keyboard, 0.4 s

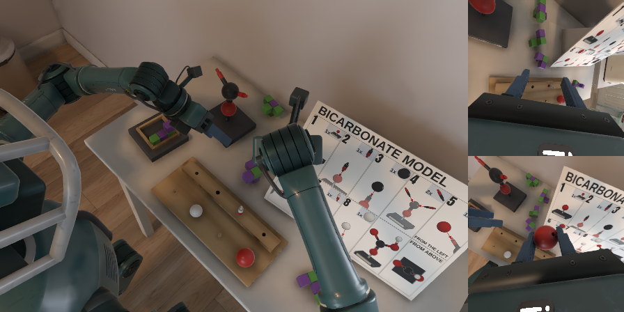R 142 557 369, 21 81 54, 98 -20 -8, 40. L 6 665 472, 67 74 -8, 52 -53 -67, 64. Base. Camera 839, 6 85 53, 100 -7 0

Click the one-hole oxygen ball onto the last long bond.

R> d46 r36 s7 i10 q3 l4 x10 L> d12 f14 s68 i10 e12 l1
